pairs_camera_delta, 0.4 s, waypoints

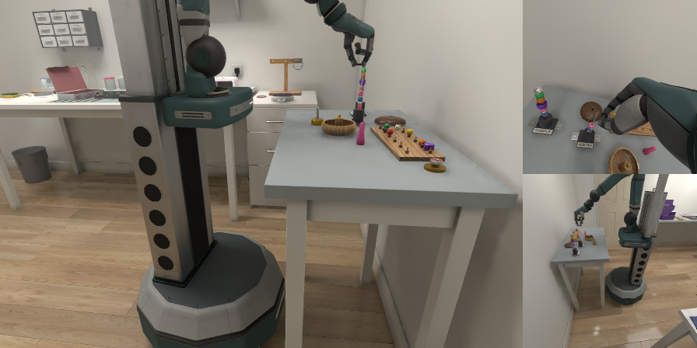R 284 -325 872, 20 74 64, 88 15 -45, 3, tips 16 33 124, 16 58 126, 7 44 67. Base. Camera 1033, -3 -92 -39

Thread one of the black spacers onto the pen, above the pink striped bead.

position x=+15 y=+5 z=+9 rotation rx=+0.1 ry=-0.1 rz=+0.0 grip=-3 thumb thumb_x=+1 thumb_y=+4 thumb_z=-1 index index_x=+1 index_y=-4 index_z=-1 middle middle_x=+0 middle_y=+0 middle_z=+0 | base forward=+0 left=+0 turn_left=+0.0
